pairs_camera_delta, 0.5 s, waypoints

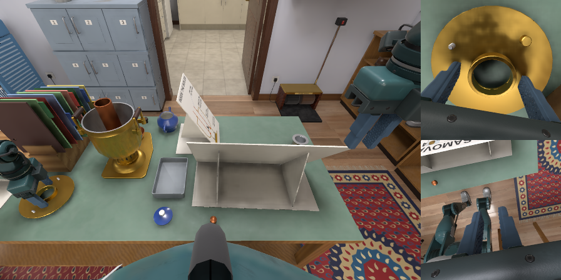R 259 1 326, 0 71 70, 100 -1 1, 22. L -561 180 649, -1 71 71, -38 -66 65, 81. Base. Head 0 45. Camera 609, 0 -71 -70

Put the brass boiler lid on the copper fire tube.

R: position x=+0 y=+0 z=+1 | L: position x=-1 y=+0 z=+0 rotation rx=+0.1 ry=+0.1 rz=-0.2 grip=-52 | base forward=+0 left=+0 turn_left=+0.0 | head pan=+0.1 tilt=+0.0
